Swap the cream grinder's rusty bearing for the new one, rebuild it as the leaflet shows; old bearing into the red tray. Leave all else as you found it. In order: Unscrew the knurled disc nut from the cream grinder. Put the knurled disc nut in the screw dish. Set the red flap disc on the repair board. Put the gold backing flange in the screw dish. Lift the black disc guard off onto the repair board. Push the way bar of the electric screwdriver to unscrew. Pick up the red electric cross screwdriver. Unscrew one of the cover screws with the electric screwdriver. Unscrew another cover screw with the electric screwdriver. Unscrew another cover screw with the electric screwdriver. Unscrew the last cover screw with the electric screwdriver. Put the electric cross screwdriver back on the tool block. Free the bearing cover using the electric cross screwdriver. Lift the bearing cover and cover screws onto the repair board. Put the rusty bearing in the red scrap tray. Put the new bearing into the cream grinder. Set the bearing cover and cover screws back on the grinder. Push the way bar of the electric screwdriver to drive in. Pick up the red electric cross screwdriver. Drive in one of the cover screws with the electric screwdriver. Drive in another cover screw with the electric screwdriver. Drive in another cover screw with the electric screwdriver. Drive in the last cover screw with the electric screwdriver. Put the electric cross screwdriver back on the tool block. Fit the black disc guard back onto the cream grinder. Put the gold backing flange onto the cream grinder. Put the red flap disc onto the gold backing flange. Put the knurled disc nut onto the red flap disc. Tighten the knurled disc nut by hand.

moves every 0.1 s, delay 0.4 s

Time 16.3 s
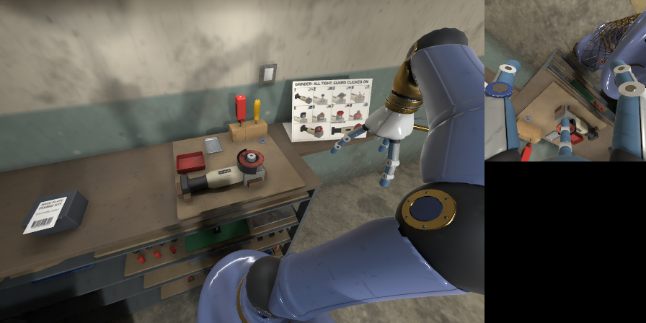C544 R585584339500600499415500448142t500418647i571541647m429541647e550541269 E468544

hold
R500498500
R500492500e500492500
R500484500e500483500
R500478500e500478500
R500474500e500478501
R500474500e500479501
R500478500e500480501
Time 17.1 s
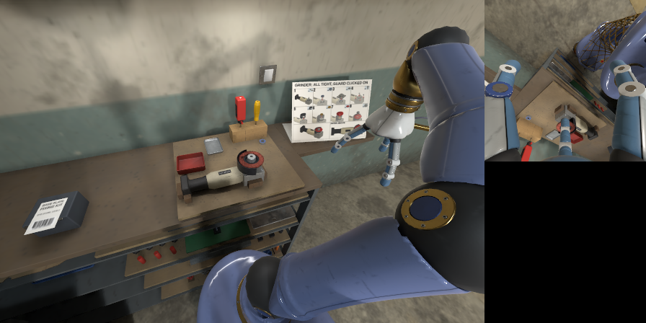C544 R585584339500600499415500448142t500418647i571541647m429541647e550541269 E468544

R500481500e500480500
R500480500e500480500
R500479500e500480500
R500480500e500480500
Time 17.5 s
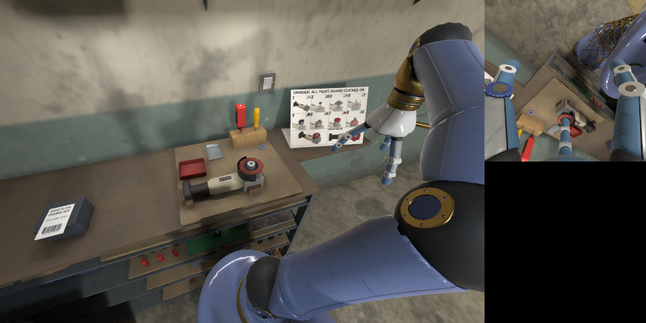C544 R585582339500600499415500448142t500418647i571541647m429541647e550542269 E468544

R499481501e500480500
R500484501e500480499
R500490500e500483498
hold
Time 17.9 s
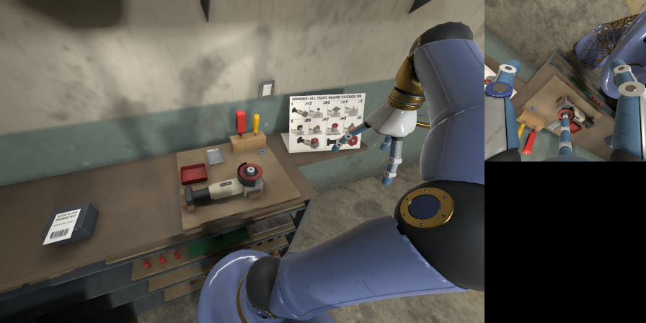C544 R585582339500600499415500448142t500418647i571541647m429541647e550542269 E468544

hold
hold
hold
hold
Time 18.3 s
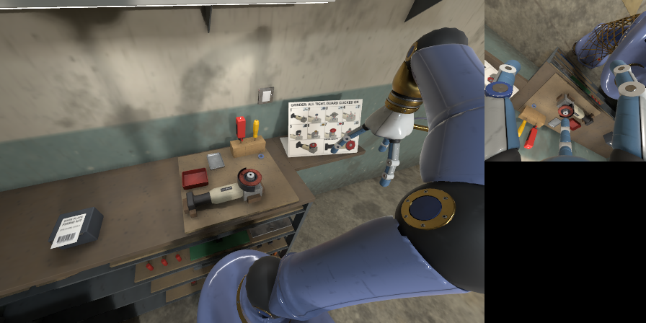C544 R585584339500600499415500448142t500418647i571541647m429541647e550541269 E468544

B501497497
B506488487
B513475474
B519462461
B523454453
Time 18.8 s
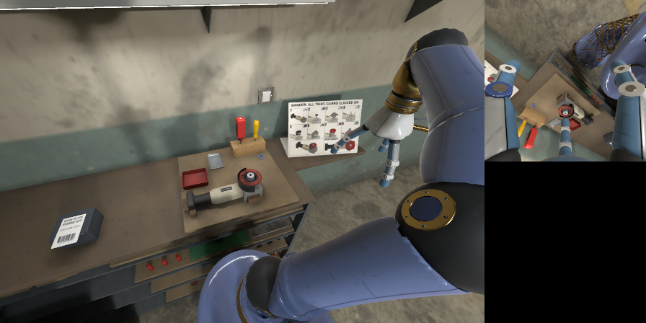C544 R585584339500600499415500448142t500418647i571541647m429541647e550541269 E468544

B524451449
B523453451
B520460459
B514471470
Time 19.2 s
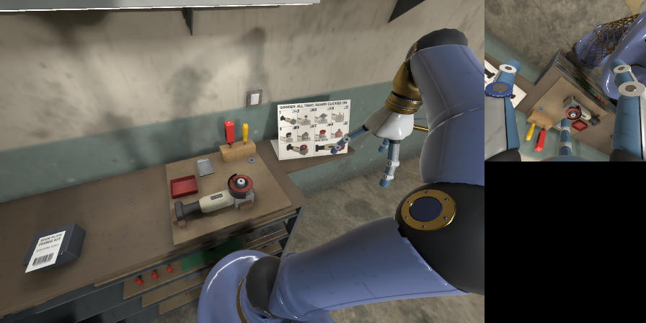C544 R585584339500600499415500448142t500418647i571541647m429541647e550541269 E468544

B507485484
hold
hold
hold
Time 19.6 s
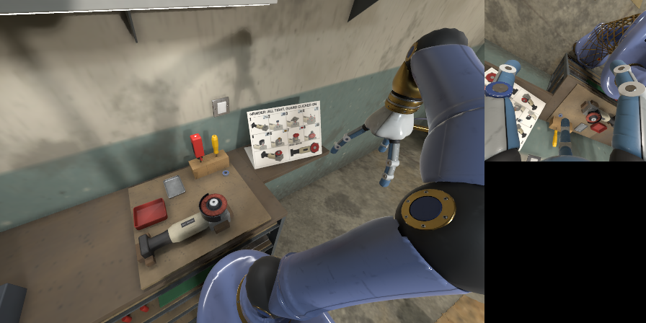C544 R585584339500600499415500448142t500418647i571541647m429541647e551541269 E468544

hold
hold
hold
hold
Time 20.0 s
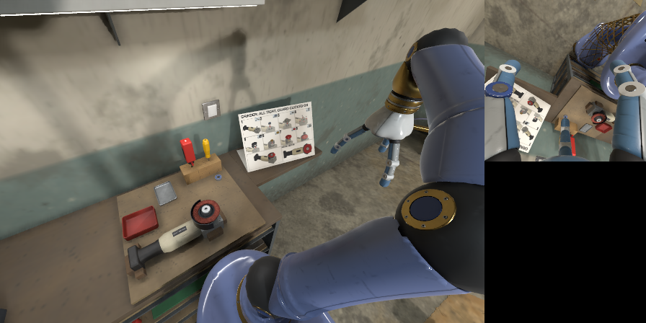C544 R585584339500600499415500448142t500418647i571541647m429541647e550541269 E468544

hold
E512505
E535516
E560527
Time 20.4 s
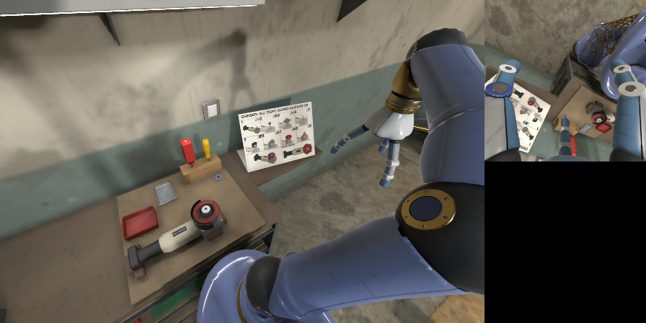C544 R585584339500600499415500448142t500418647i571541647m429541647e550541269 E468544

E570531
E557525
hold
hold
hold
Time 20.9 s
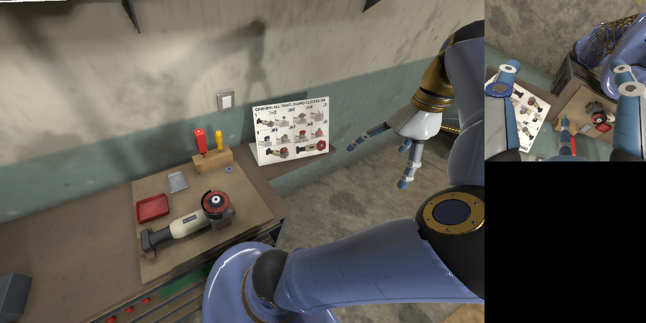C548 R601583325500600499408500462142t500418647i571541647m429541647e556540261 E477548

hold
hold
hold
hold
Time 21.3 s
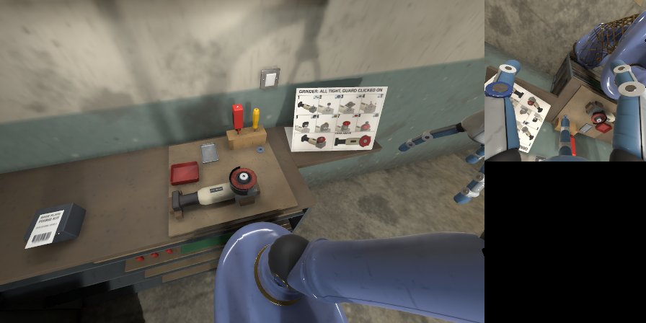C552 R615581309500600499403500476142t500418647i571541647m429541647e560539253 E486552

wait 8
R499500502500502500500
R492502509500509500500t500502501i497498501m503498501
R485504518500518500500t500508503i489494504m511494504
R480506526500525500500t500504500i497498500m503498500
R477507529500528500500t500507502i490494503m510494503
R475507530500530500500t500497498i504502498m496502498
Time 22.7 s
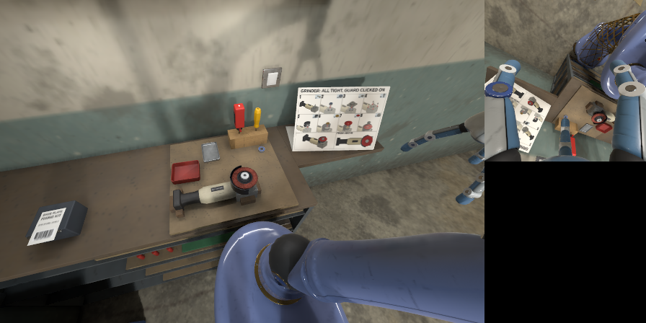C552 R614582309500600499402500479142t500418647i571541647m429541647e558538254 E486552

R475507531501530500500t500501499i501501498m499500498
R476507531501530500500t500501498
R475507529500530500500t500504499i499500498m501500498
R475506528500530500500t500505499i498499499m503499499
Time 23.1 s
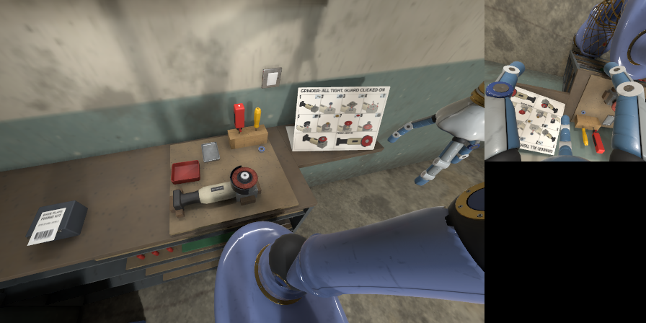C552 R604585322500600499403500523130t500425649i562536649m438536649e551534263 E486552

R474506527501530500500t500505500i497498500m504498500
R473507526501530501500i496497500m504498500
R472507524501530501500t500502500i496497500m504497500
R472507523501530500500t500502500i496498500m504498500
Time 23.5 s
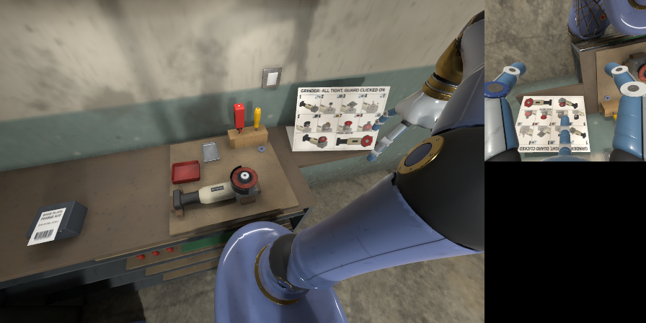C552 R593588335501600499423501563129t500428647i563537647m437536647e545532271 E486552

R471507521500531500500t500504500i496498500m504498500
R470508519500530501500t500505500i496498500m504498500
R470508517501530501500t500505500i496497500m504497500
R468507516501530500500t500507500i496497500m504497500
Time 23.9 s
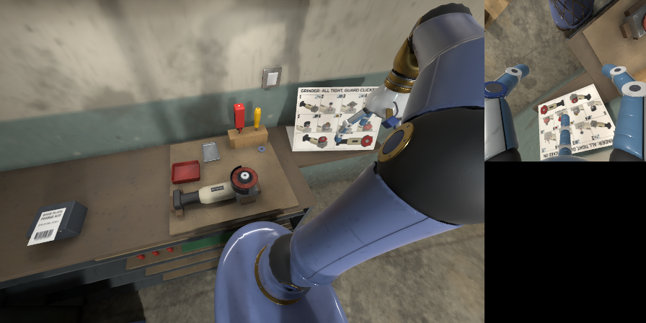C552 R583591345500600499453501588120t500432647i559534647m441534647e542532275 E486552

R466507514500530500500t500504500i495498500m505497500
R467508513500530501500t500507500i495498500m505498500
R466508511501531501500t500503500i495498500m505498500
R465508509501531500500t500506500i496497500m505497500
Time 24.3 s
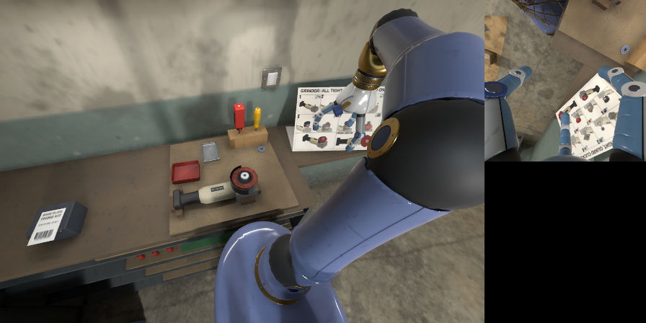C552 R570594353500600499497501600109t500437647i555531647m446531647e541532277 E486552

R464507508500530500500t500502500i496497500m504497500
R463508506500530501500t500506500i496497500m504497500
R463508505501530501500t500503500i495497500m505497500
R461508504501530501500t500507500i495498500
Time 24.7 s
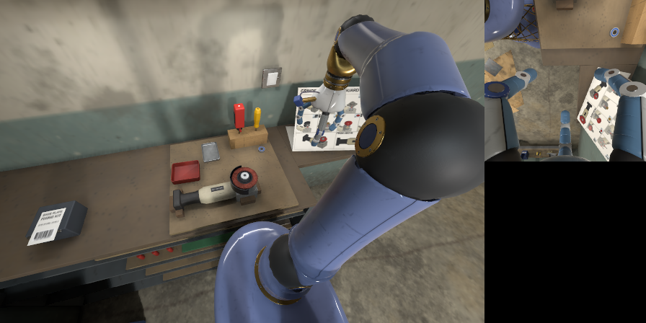C552 R555598358500600499542500591097t500444647i549529646m452528646e538532279 E486552

R461508503500530501500t500504500i495498500m505498500e494500504
R463508503500530501500t500504500i496498500m504498500
R462508502500530500500t500505500i496497500m504498500
R464509499500531500500t500505500i496497500m504497500
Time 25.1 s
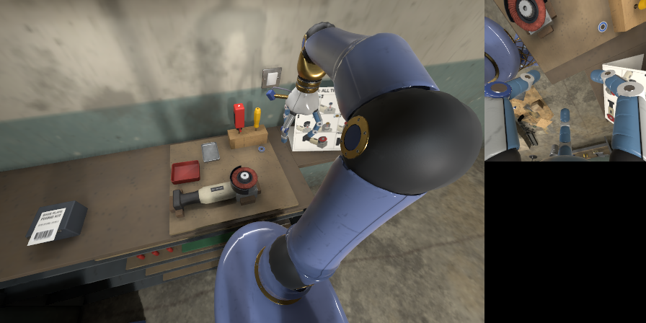C552 R539601361501600500577500563085t500449647i544525646m457525646e536532280 E486552

R467510497500531501500t500505500i496497500m504497500
R469511494501530501500t500505500i496498500m504497500
R472513490500530501500t500505500i496498500m504498500
R474514486500530501500t500505500i496498500m504498500
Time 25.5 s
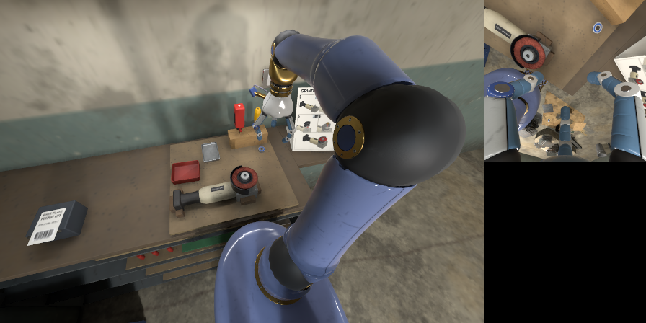C552 R522605362501600499597499523074t500455647i539523646m461522647e535532283 E486552

R477515483500531500500t500505500i496498500m504498500
R480516480500531500500t500505500i496498500m504498500
R483517478500529501500t500505500i496497500m504498500
R488515478500525501500i496497500m504498500e471500477
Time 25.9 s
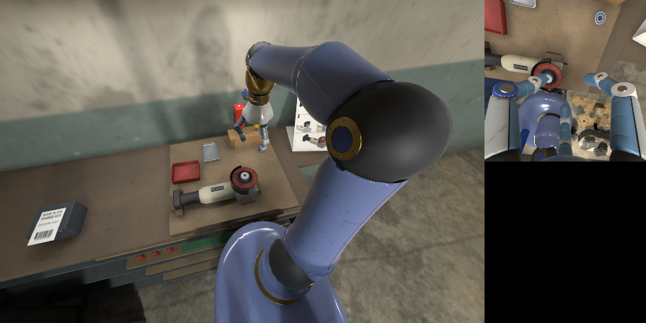C552 R509610359500600499597500478063t500462647i535520647m466519647e531532282 E486552

R492512481500520500500t500504499i495497499m505497499
R496507489500511500500t500509497i489494496m511493496
Rt500499500i499500500m501499500
Rt500497501
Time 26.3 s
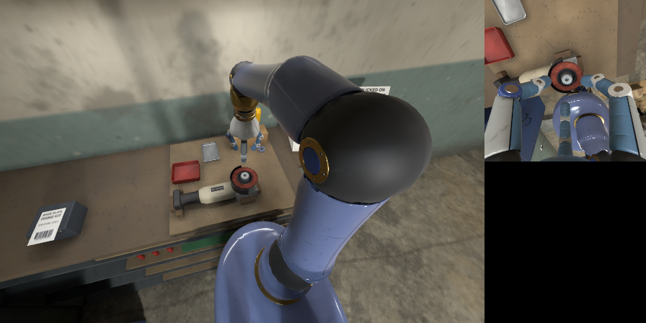C552 R501617350500600500578500438051t500468647i530517647m471517647e520531274 E486552

Ri504502502
R500500500500500500500
hold
hold
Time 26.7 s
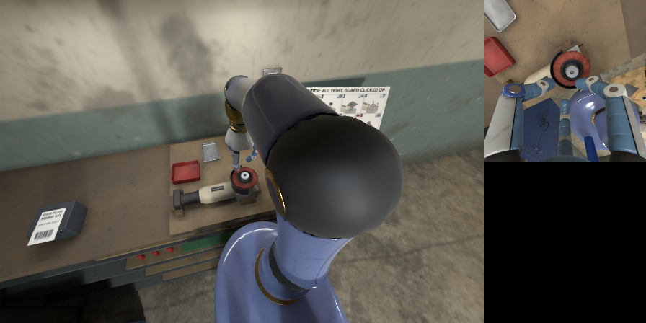C552 R499620346500600500569500427039t500472646i524514645m477513645e516532271 E486552

R502508499500503500500i499500500m501500500
R504518498500507500500t500502500i498499500
R507528497500510500500t500503499i496498499m504498499
R508533497500512500500t500502500i499499500m501499500
R507530497500510500500t500502499i497499499m502498499
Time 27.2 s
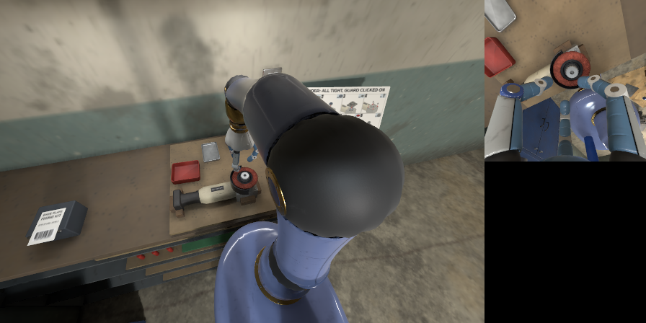C552 R499620346500600500568500427045t500469646i527515646m474515646e517532271 E486552

R505524498500507500500t500506498i492496497m507496497e529501520
R502519499t500501500i499499500m501500500e515502515
R499515500t500504500i495497499m505497499e502501509
R500508500501500500500t500497502i504502502m496502502
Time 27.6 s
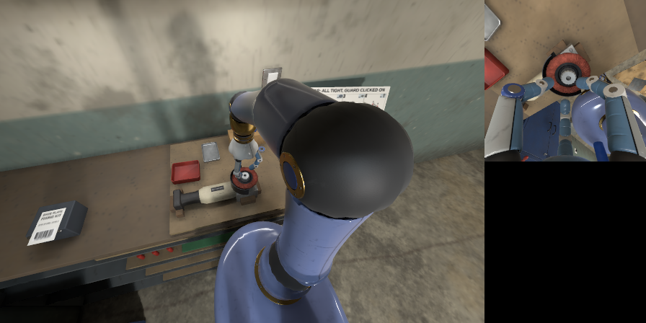C552 R502634345500600500555500417040t500472646i524514646m476514646e526531278 E486552

R500502500i504502502
hold
Rt500503500i499499501m501500501
Rt500505500i496498500m503498501
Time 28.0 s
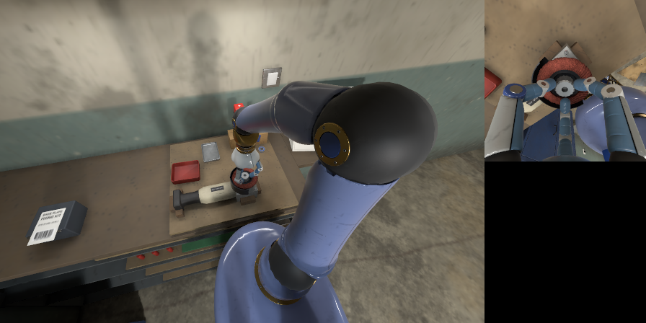C552 R503641344500600500553500415032t500475646i521512645m480511645e529532283 E486552

Rt500505500i495497500
Rt500501500i495497500m504498500
Ri499500500m505497500
hold
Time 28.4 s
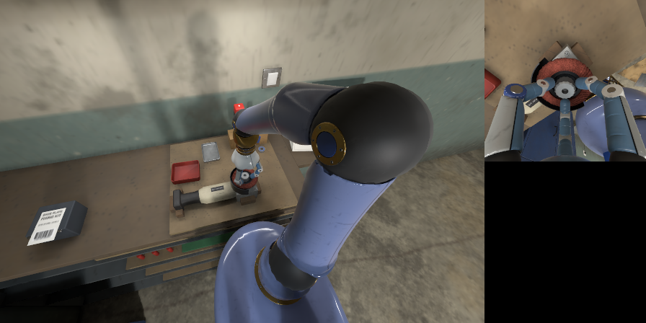C552 R503641344500600500553500415036t500474647i523513647m477513646e529532283 E486552

Rt500502499i497498498m502499499
Rt500508497i490494496m507496496
Rt500511496i485491494m512494494
Ri486492494
